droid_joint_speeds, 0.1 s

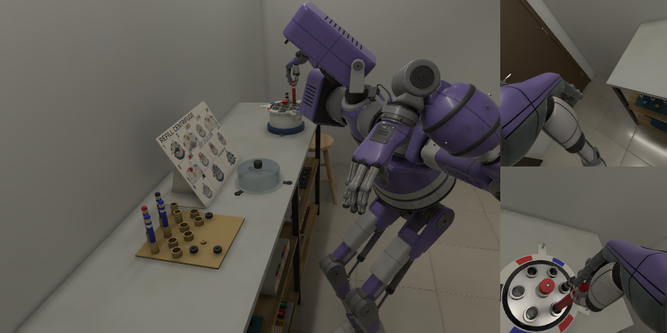R joints -43 48 122 64 64 -85 -10, -41 -788 237, 0 0 -100, 36 -93 0, 9, tips 15 33 124, 24 57 126, 6 58 125, -10 43 56. L joints 137 97 -55 129 90 -108 49, 330 400 340, 0 0 -100, -92 -39 0, 96, tips 15 12 123, 21 -106 124, 4 -106 125, -13 -107 122. Torso joints 369. Base. Camera 718 936 731, -25 -86 -45, -95 31 -7

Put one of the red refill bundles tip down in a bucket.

[0.00, 0.00, 0.00, 0.00, 0.00, 0.00, 0.00, 1.00, 0.000, 0.000, 0.000, 0.000, 0.000, 0.000, 0.000, 0.000, 0.000, 0.000, 0.000, 0.000, 0.00, 0.00, 0.00, 0.00, 0.00, 0.00, 0.00, 0.00, 0.000, 0.000, 0.000, 0.000, 0.000, 0.000, 0.000, 0.000, 0.000, 0.000, 0.000, 0.000, 0.000, 0.000, 0.000, 0.00]
